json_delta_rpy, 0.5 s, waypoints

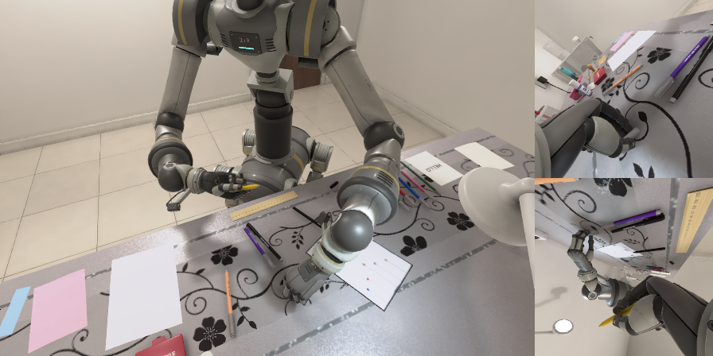R 605 145 182, 24 77 59, -45 63 -63, 1, tips 13 31 105, 20 43 106, 6 46 105, -9 35 51, -18 34 46. L 700 314 13, -2 2 -100, -71 70 3, 7, tips 13 -30 105, 20 -50 105, 6 -50 106, -8 -34 52, -17 -33 47. Camera 981 363 605, -68 -28 -67, -37 93 -2

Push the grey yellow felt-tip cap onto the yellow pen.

{"right": {"position": {"x": -3.2, "y": -7.1, "z": 23.0}, "rotation": {"roll": 7.6, "pitch": -11.1, "yaw": -1.7}, "grip": 0.00, "thumb": {"thumb_x": 0.3, "thumb_y": 4.3, "thumb_z": -1.3}, "index": {"index_x": -0.5, "index_y": -1.5, "index_z": -0.5}, "middle": {"middle_x": -0.5, "middle_y": -2.9, "middle_z": -1.6}, "ring": {"ring_x": -0.1, "ring_y": 0.2, "ring_z": -0.3}, "little": {"little_x": 0.3, "little_y": 0.0, "little_z": 0.1}}, "left": {"position": {"x": -7.1, "y": -5.8, "z": 48.4}, "rotation": {"roll": -2.9, "pitch": 1.8, "yaw": -1.0}, "grip": 0.00, "thumb": {"thumb_x": 0.2, "thumb_y": -5.4, "thumb_z": -1.4}, "index": {"index_x": -0.3, "index_y": 1.2, "index_z": -0.6}, "middle": {"middle_x": -0.2, "middle_y": 3.3, "middle_z": -0.9}, "ring": {"ring_x": -0.1, "ring_y": -0.1, "ring_z": -0.2}, "little": {"little_x": 0.3, "little_y": 0.0, "little_z": 0.5}}}
